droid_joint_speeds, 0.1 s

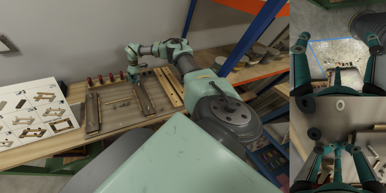R joints 81 47 -100 66 -114 86 49, 574 -401 27, 0 0 -100, -58 81 0, 1, tips 0 -7 147, 7 5 147, -8 5 147. L joints -10 121 12 122 -89 89 -82, 347 396 282, 0 0 -100, 0 -100 0, 142, tips 0 82 147, 71 -41 147, -71 -41 147. Torso joints 429. Base. Head -42 52. Camera 81 -50 597, 45 -42 -79, -68 -74 0

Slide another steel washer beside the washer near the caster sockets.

[-0.01, 0.13, 0.00, 0.01, 0.02, -0.02, -0.12, 1.00, 0.000, 0.000, 0.000, 0.000, 0.000, 0.000, 0.000, 0.000, 0.000, 0.00, 0.00, 0.00, 0.00, 0.00, 0.00, 0.00, 0.00, 0.000, 0.000, 0.000, 0.000, 0.000, 0.000, 0.000, 0.000, 0.000, 0.000, 0.000, 0.000, 0.00, 0.00, 0.00]
